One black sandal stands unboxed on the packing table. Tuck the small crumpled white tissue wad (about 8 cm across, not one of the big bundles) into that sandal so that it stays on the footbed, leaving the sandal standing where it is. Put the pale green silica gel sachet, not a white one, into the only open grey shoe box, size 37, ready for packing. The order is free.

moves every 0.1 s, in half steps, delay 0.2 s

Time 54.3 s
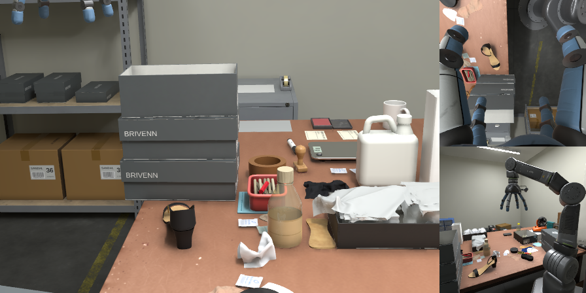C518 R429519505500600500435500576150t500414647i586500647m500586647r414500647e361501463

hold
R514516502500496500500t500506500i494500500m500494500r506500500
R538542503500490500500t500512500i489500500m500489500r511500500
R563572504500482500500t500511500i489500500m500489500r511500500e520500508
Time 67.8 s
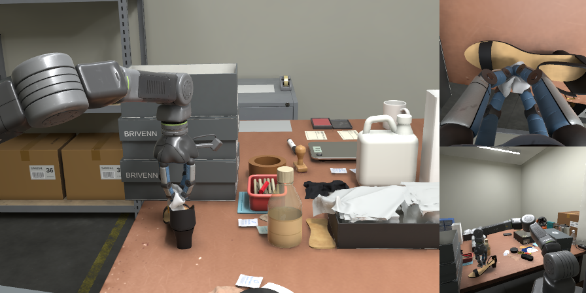C518 R470628555500600500441500419002t500492649i509499649m500510649r489501649e428548476

R500522513
hold
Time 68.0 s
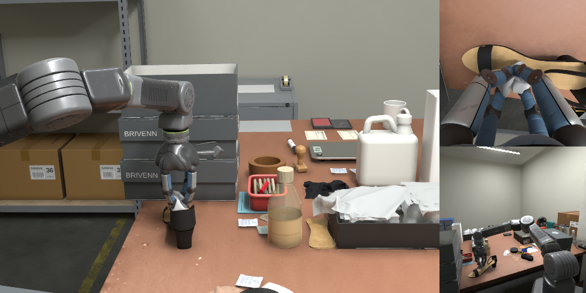C518 R471632556500600500442500419002t500492649i509499649m500510649r489501649e429550477

hold
R500502500
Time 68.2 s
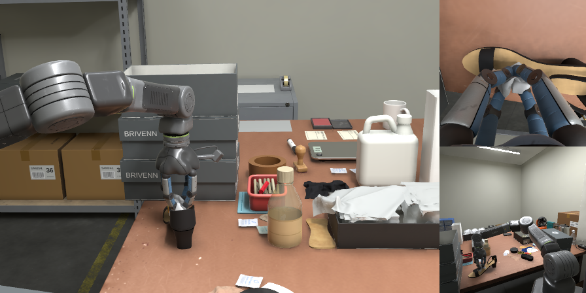C518 R471634557500600500442500419002t500492649i509499649m500510649r489501649e429551478

hold
hold
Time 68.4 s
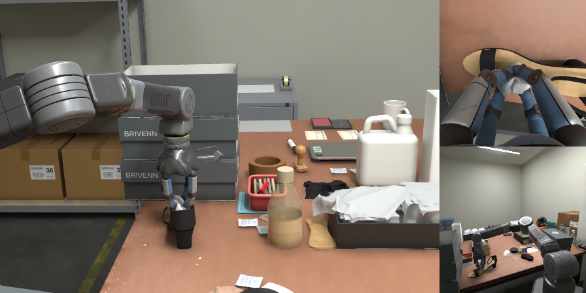C518 R471635557500600500442500419002t500492649i509499649m500510649r489501649e429551479

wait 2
R500498500t500513492i482501489m500481489r520499489
R500494500t500505495i491501493m500490493r511499493
R500486500t500490499i506501496m500505496r496499496
R500478500t500485500i515501498m500514498r487499498
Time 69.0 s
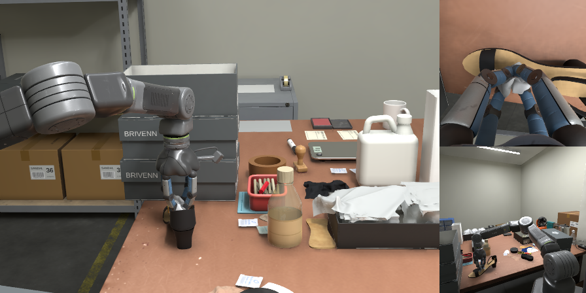C518 R471635557500600500442500419002t500492649i509499649m500510649r489501649e429551479

R500466500t500483500i516502499m499516499r485499499
R503452501t500490499r488499500
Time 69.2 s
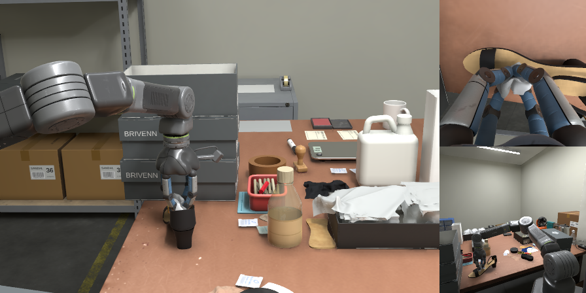C518 R471635557500600500442500419003t500491648i510498649m500510648r489501649e429551479

R515436499495492496500i506500500m500506500
R531426495492484493500i502500500m500501500r499500500
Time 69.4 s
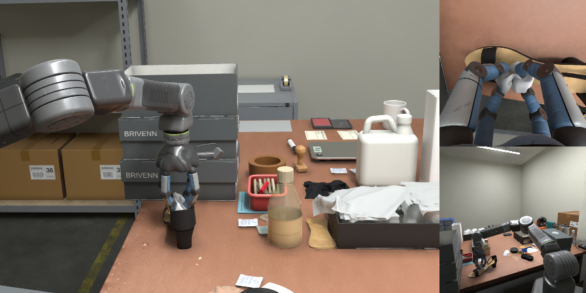C518 R471632557500600500442500419025t500478648i520500646m500520646r480500647e429550478

R561430492487476488500
R588440487486472485500
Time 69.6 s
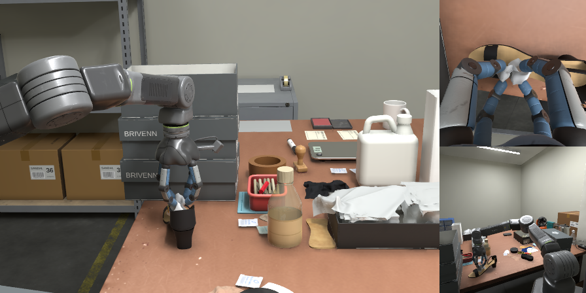C518 R471629557500600500442500419034t500475647i524500647m500525646r476500646e428548478

R610456482485470483500
R620472480483468484500t500501500
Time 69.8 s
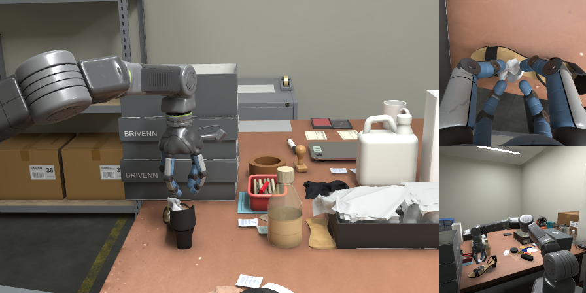C518 R475621557504600497448499415035t500474646i525500646m500525646r475500646e427547480

R625488477483468484500e508528561
R625504477482468482500
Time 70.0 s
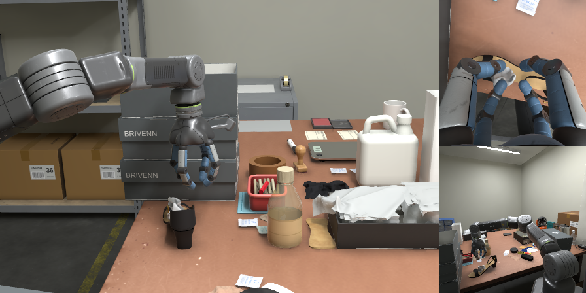C518 R484617555508599493455498411034t500474646i525500646m500525646r475500647e428547484

R620524475484468481500
R606544475484468481500
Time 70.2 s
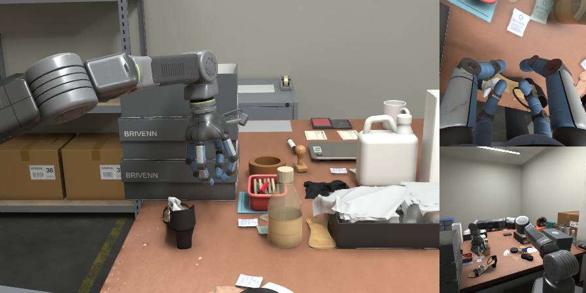C518 R494616554513599490463495407034t500475646i525500646m500525646r475500647e429550489

R584562475486472485500
R560566481488476486500
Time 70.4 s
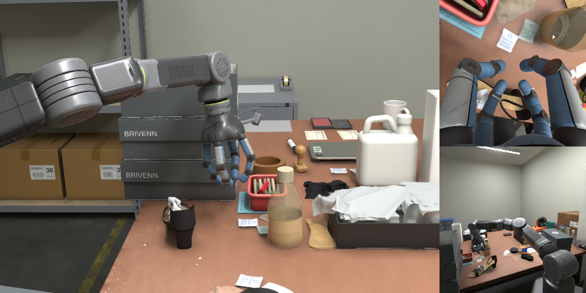C518 R502616552517598487469493405033t500475646i525500646m500525646r475500647e429553494

R534550487493484490500
hold
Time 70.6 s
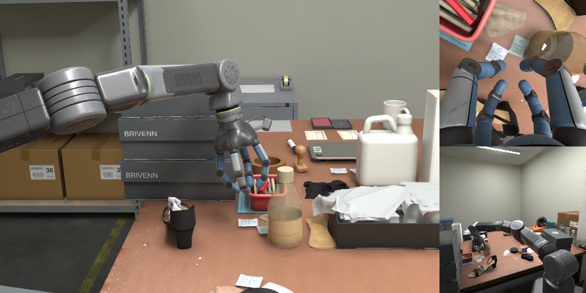C518 R512621550524596484479489403033t500475646i525500646m500525646r475500647e430557496

hold
hold
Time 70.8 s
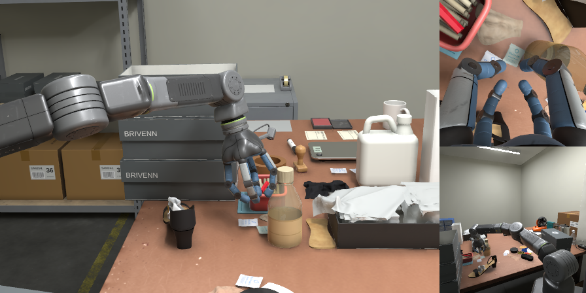C518 R516626548528594483484487402033t500475646i525500646m500525646r475500647e431560497

hold
hold
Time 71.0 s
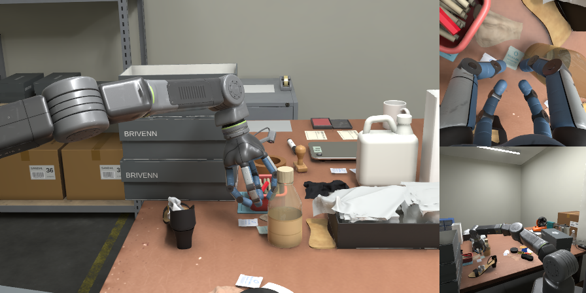C518 R516627548530594483485487402033t500475646i525500646m500525646r475500647e431560496

R505516497t500504500i495500500m500496500r505500500
R511532495
R514546493t500504500i495500500m500496500r505500500
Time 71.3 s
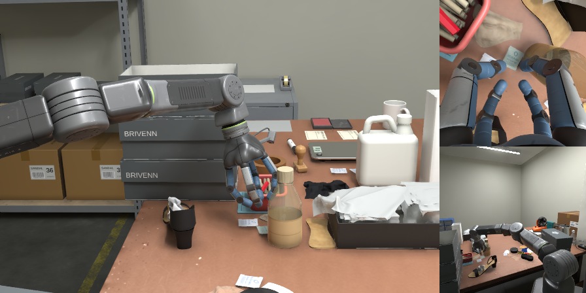C518 R516627548530594483485487402033t500475646i525500646m500525646r475500647e431560496

R514550493t500504500i495500500m500495500r505500500
R516548492t500504500i495500500r505500500
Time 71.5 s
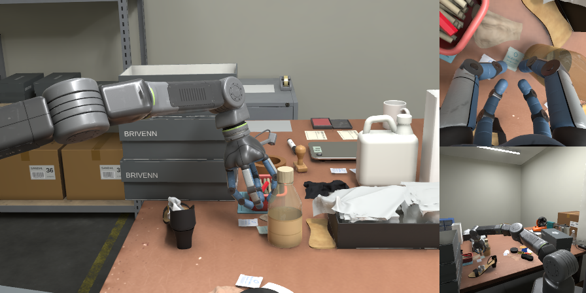C518 R517629548530594483485487402028t500478646i522500647m500523646r478500647e431562496

R513546491t500504500i495500500m500495500r505500500
R512540492t500504500i495500500m500495500r505500500
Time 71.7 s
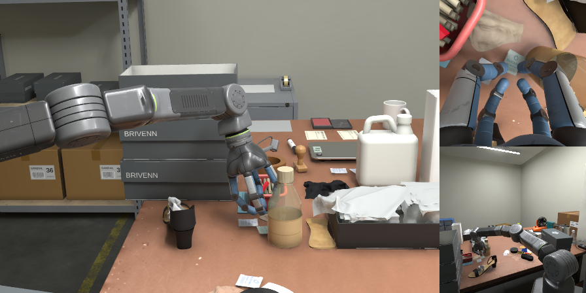C518 R518633547530594483485487402024t500480646i520500647m500520646r481500647e432564497

R508534494t500504500i495500500m500495500r505500500e502514508
R497522495501500502500t500504500i495500500m500495500r506500500
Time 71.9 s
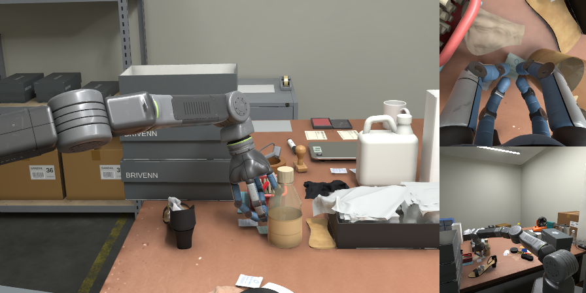C518 R520637546530594483485487402019t500483646i517500647m500518647r484500647e432567497

R486510494503500505500t500504500i494500500m500495500r506500500
R471504492505500509500t500504500i494500500m500495500r504500500
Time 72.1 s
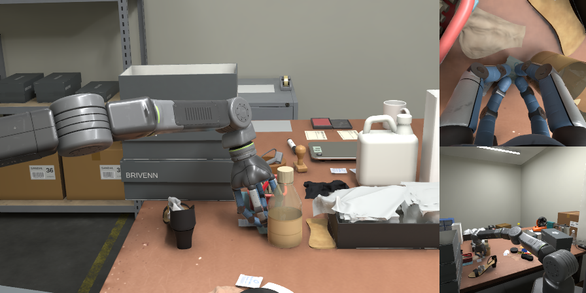C518 R520640546530594483485487402014t500485646i514500647m500515647r486500647e433568498

R460504491505500511500t500505500i494500499m500494499r504500500
R453502490506500512500t500505500i494500499m500494499r505500500
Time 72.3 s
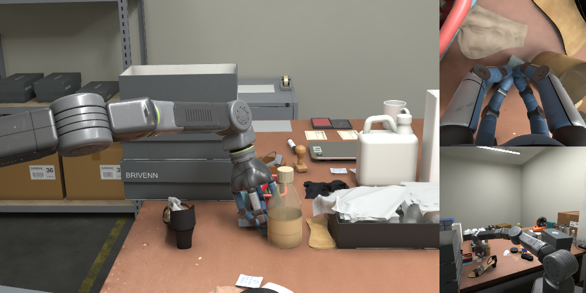C518 R520641545529594484485487402009t500488646i512500647m500512647r491500646e433568497

R450500490507500514500t500506500i493500499m500493499r505500500
R449502488507500514500t500507499i492500500m500492499r507500502
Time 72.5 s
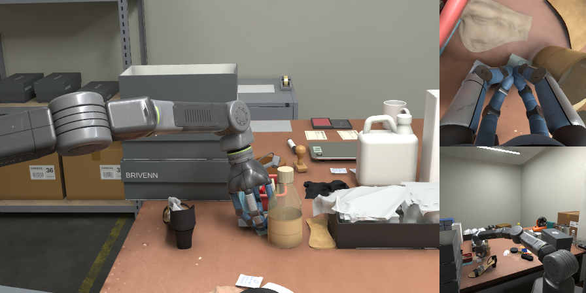C518 R517641545526595485486488402006t500489647i509500647m500511647r492500647e433566494

R449502488507500514500t500509498i491500501m500491499r508500501
R452504489507500514500t500510498m500488500
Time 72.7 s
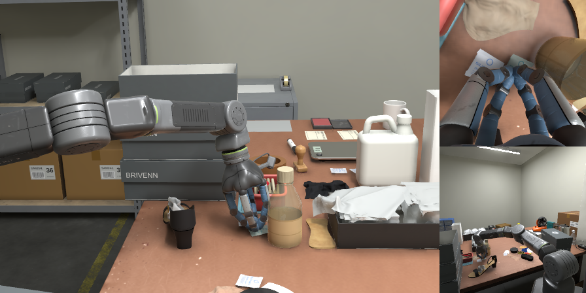C518 R513641544523596487486490401005t500490648i508500648m500511648r493500648e433565490

R457504490507498514500t500510495i486500494m499487493r511499495
R471498492506488512500t500514492i479500490m499481488r518499491
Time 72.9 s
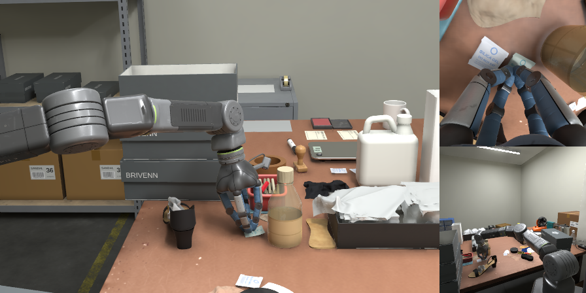C518 R510641543520597488486491401004t500490649i508500650m501511650r494500650e433563486

R484490495505476513500t500517491i475500488m499476487r523499489
R495480498505466515500t500517491m499477488
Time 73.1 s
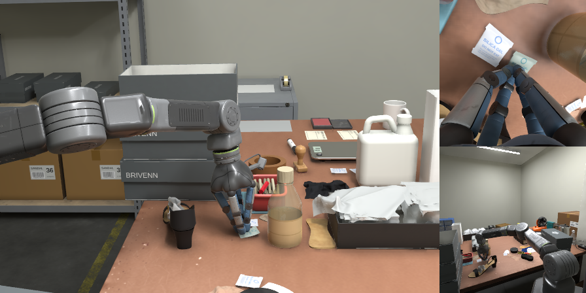C518 R505641542516598491487493401003t500491650i508500652m501510652r494501652e433562483

R501472497505462515500r522499489
R504470495505460515500m499477488e501502506
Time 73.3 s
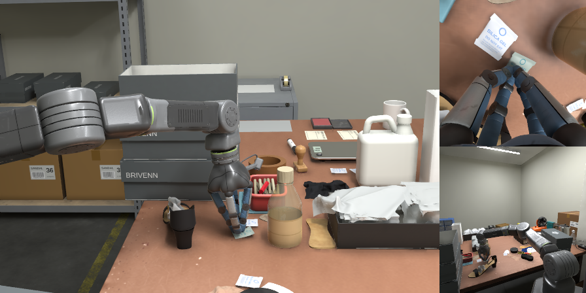C518 R503640542513599493492494400002t500492649i507500652m501510651r495501651e433562481

R505472497505462513500
R504480498503472510500
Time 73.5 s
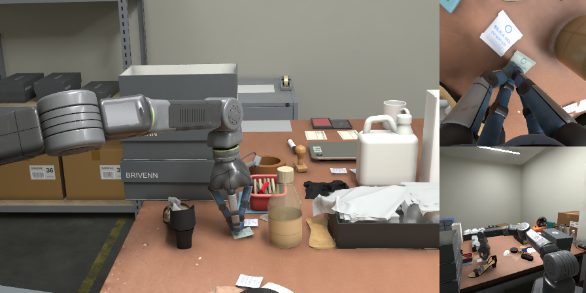C518 R503638542510599496503495400002t500492650i507500652m501510651r494501652e433563480

Rt500504497i496500496m499494495r503499497
Ri498500495m499495495r501500495
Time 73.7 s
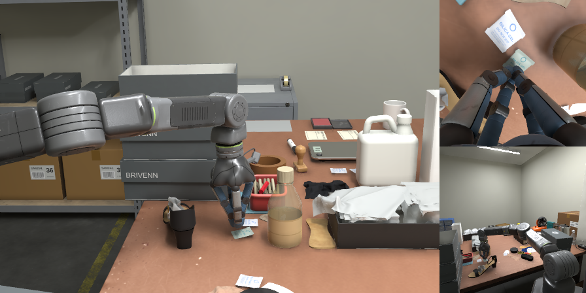C518 R503636541506600498514497401002t500492650i507500652m501510651r495501651e433563481

R502498499t500504496r501500495
Rt500504497i497501495
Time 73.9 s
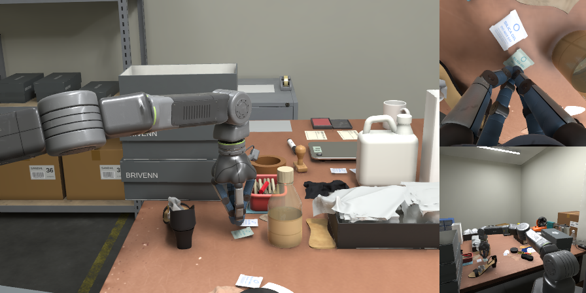C518 R503635542504600499519498402002t500492650i507500652m501510651r495501651e433563482

Rt500505497i494500496m500492496r504500496
Rt500507497i491500495m500489495r508500496
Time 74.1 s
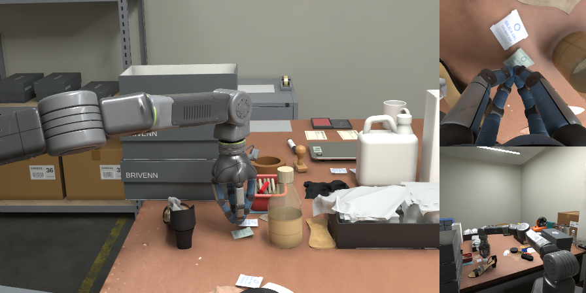C518 R503634541504600499521498402004t500491649i509500650m501511650r493502649e433563482

R502496499501492502500t500503498i494500496m500493496r505499497
R504486498501480506500t500489500i509500499m500508499r490499500
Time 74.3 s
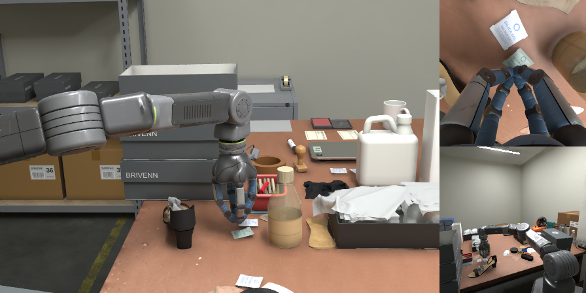C518 R504634541504600499521498402003t500491648i509501649m501511649r492502648e433563482

R504482498502476508500t500471501i525500499m500524498r474499499
R504486498501482506500t500472499i528500499m500528498r469500499
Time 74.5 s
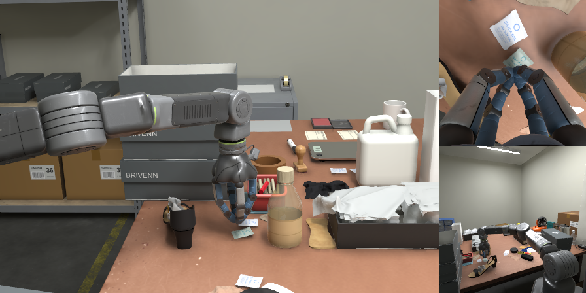C518 R504634541504600499521498402002t500492648i509501649m501511649r493502648e433563482

Rt500480498i523500499r476500499
R500498500t500492498
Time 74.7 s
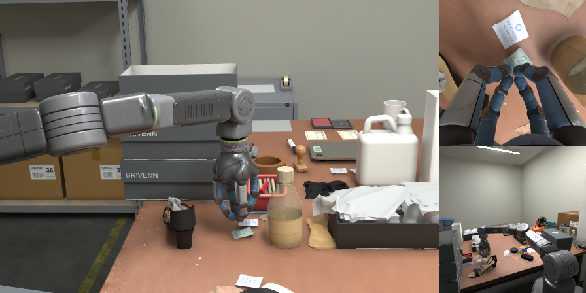C518 R504633541501600500528499404020t500481648i516501647m501517648r485501647e433563483

Rm499505500r495499500
hold
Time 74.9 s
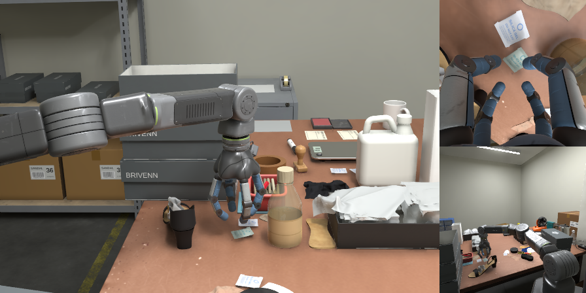C518 R504632541500600500531500405050t500466648i530501647m501531647r469501647e433564483

R502504499500498500500t500502500i497499500m499497500r503499500
R508528498500484500500t500508500i491499500m499491500r509499500
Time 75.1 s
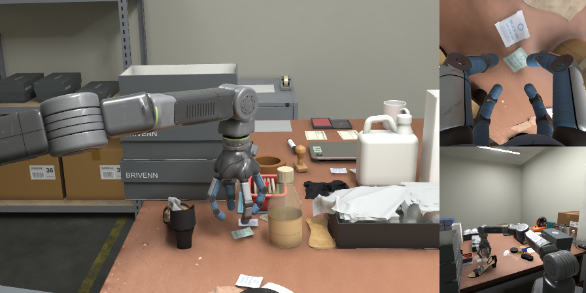C518 R504632541500600500532500405062t500461646i538501647m501539647r461501647e433564484

R514552497500470500500t500511500i488500500m500488500r512500500e504520516
R515564499500462500500t500511500i488500500m500488500r512500500e505524518
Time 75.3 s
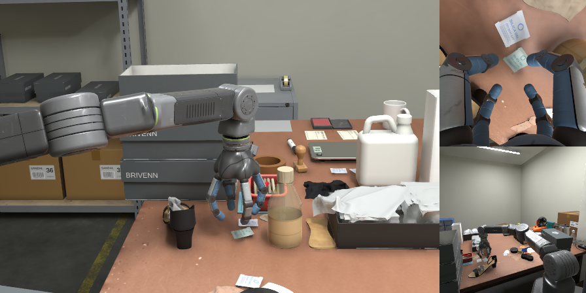C518 R504632541500600500533500406060t500462646i537500647m500538647r463500647e433564484

R511558499500462500500t500511500i488500500m500488500r512500500e503522514
R506538499500474500500t500511500i488500500m500487500r512500500
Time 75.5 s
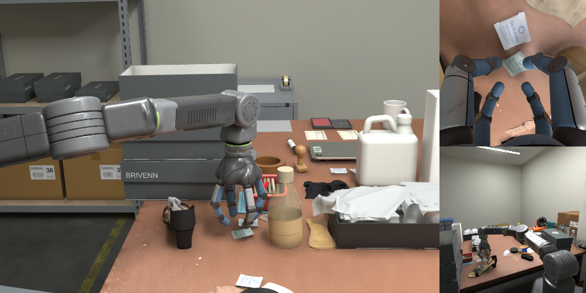C518 R505635541500600500539500408048t500468646i532500647m500532647r468500647e433566484

Rt500501500i497500499m500497499r503500499
Rt500505498i492500496m500492496r508500496
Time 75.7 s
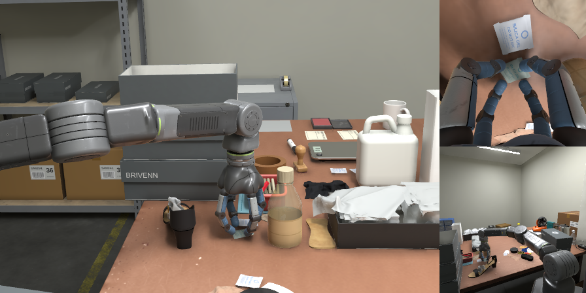C518 R506642541500600500551500414032t500476646i523500647m500524647r477500647e434568486

R500506500500498500500t500504500i497500500m500496500r504500500
Rt500503500i497500500m500497500r503500500
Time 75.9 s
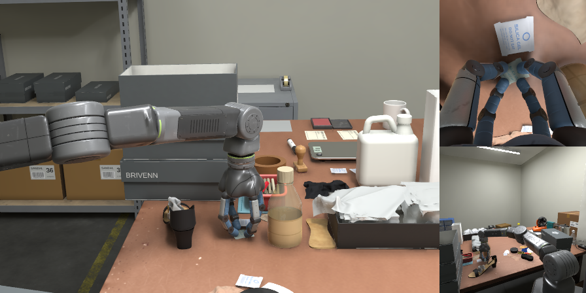C518 R507642541500600500554500416025t500478646i519500646m500520646r480500646e434568486

Rt500503499i494500498m500494498r507500498
Rt500508496i487500494m500488494r513500494
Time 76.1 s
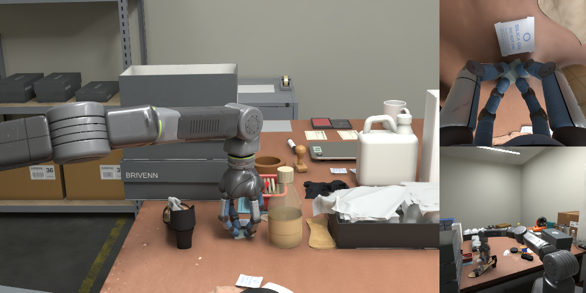C518 R507642541500600500554500416020t500481646i517500646m500517646r482500646e434569486

Rm500489495
Ri490500496
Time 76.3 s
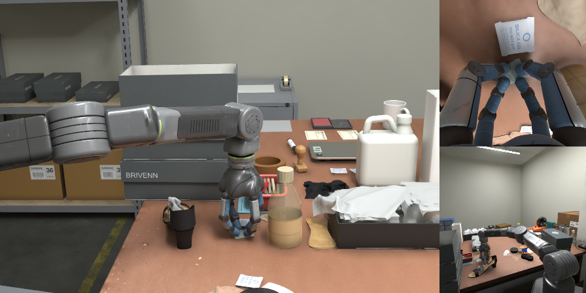C518 R507642541500600500554500416017t500482646i516500645m500515645r484500646e434568486

hold
hold
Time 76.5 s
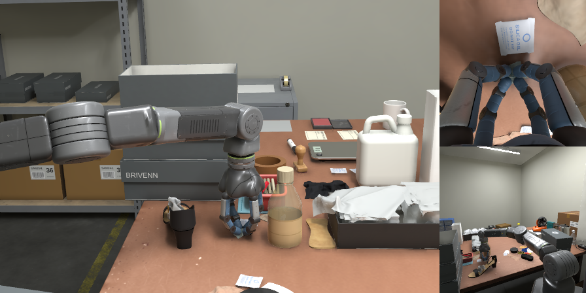C518 R507642541500600500554500416012t500485644i512499644m500513644r487500644e434568486

hold
hold
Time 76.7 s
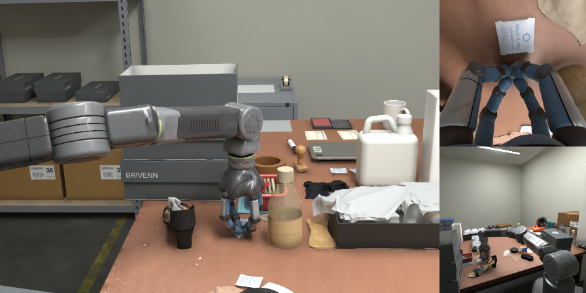C518 R507642541500600500554500416012t500485644i512499644m501513644r488499644e434568486

R499502498
R499482498
R499456498
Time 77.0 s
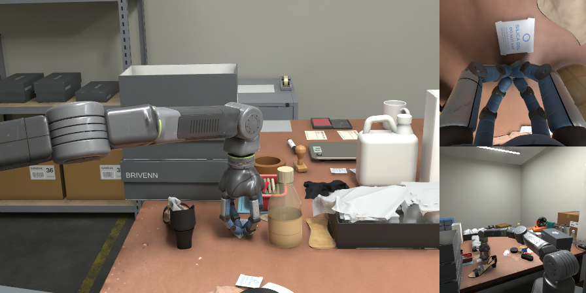C518 R507642541500600500554500416012t500485644i511499644m501513644r488499644e434568486

R499426498m499492496
R500412500m499492496
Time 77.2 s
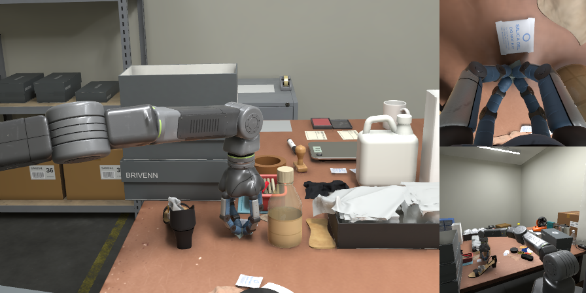C518 R507642541500600500554500416012t500485644i510499644m501513644r488499644e434568486

R500430500r507501497
R500460500
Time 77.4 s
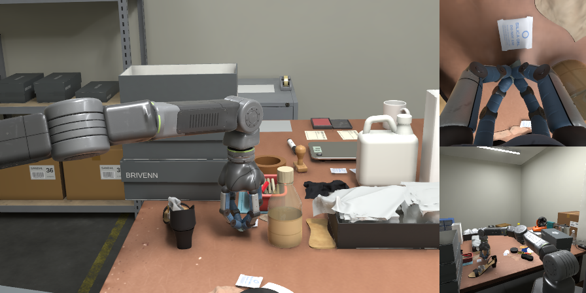C518 R507637541500600500554500416010t500486644i509498643m501512644r489499644e433566486

Rt500504499
hold
